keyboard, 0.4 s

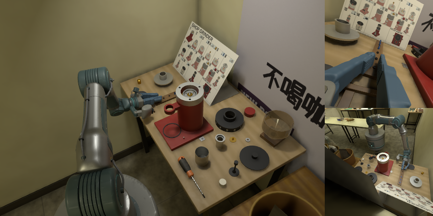R -112 947 969, 87 25 43, 46 -8 -88, 12. Base. Camera 980, -7 73 68, 100 10 0

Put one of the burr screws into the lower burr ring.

> f4
